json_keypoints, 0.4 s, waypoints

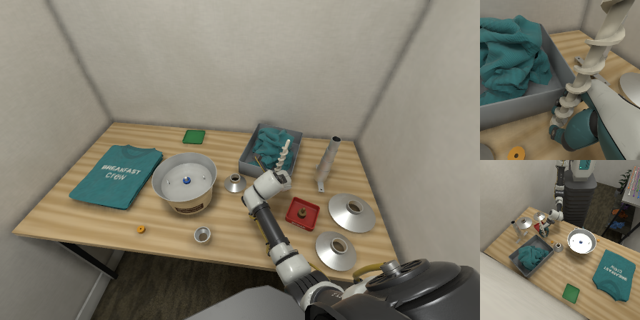R 504 -362 68, 44 5 -90, 12 -99 0, 16, tips 15 32 124, 24 62 125, 6 65 125, -10 42 56, -22 42 51. Base. Head -23 46. Camera 66 -35 751, 64 -27 -72, -39 -92 0
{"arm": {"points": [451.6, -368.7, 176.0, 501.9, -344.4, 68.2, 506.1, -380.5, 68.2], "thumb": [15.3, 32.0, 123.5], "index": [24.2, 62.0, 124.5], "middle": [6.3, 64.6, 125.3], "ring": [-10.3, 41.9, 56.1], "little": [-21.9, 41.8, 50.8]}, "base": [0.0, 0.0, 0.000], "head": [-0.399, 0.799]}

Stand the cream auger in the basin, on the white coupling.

{"arm": {"points": [464.3, -338.4, 198.6, 504.0, -301.7, 91.0, 516.3, -319.8, 91.5], "thumb": [16.4, 48.2, 118.5], "index": [22.8, 54.5, 122.0], "middle": [5.9, 53.7, 121.1], "ring": [-10.6, 41.7, 56.3], "little": [-21.5, 41.4, 50.9]}, "head": [-0.397, 0.799]}
